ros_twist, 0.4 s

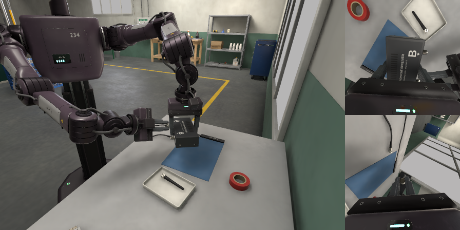R 541 259 121, -12 93 -34, -54 22 81, 14. L 607 301 122, -1 1 -100, -39 -92 0, 75. Camera 1069 -7 457, -78 44 -44, 49 87 1

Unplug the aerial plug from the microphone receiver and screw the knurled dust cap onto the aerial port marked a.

right_twist: {linear: {x: 0.004, y: 0.007, z: -0.002}, angular: {x: 0.15, y: 0.39, z: -0.01}}
right_gripper: {position: 0.000}
left_twist: {linear: {x: 0.000, y: 0.000, z: 0.000}, angular: {x: 0.00, y: 0.00, z: 0.00}}
left_gripper: {position: 0.065}
